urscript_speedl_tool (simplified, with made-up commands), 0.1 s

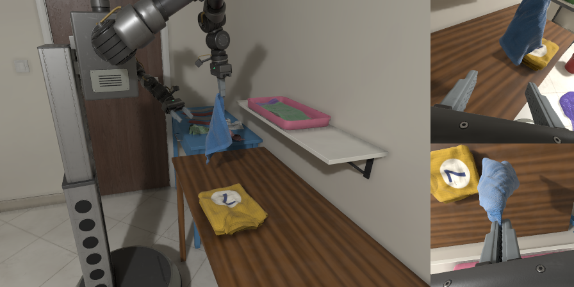R 31 247 1156, 10 99 4, -37 0 93, 4. L -147 414 1346, 68 50 -54, -62 1 -78, 70. Base. Camera 699, 0 38 93, 100 -1 0

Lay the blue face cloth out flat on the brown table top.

right: speedl(in_tool([-0.001, -0.004, -0.004, -0.15, -0.05, -0.77]), a=5)
right: rq_move(246)
left: speedl(in_tool([0.000, 0.000, 0.000, 0.00, 0.00, 0.00]), a=5)
left: rq_move(92)
set_base([0.000, 0.000, 0.00])
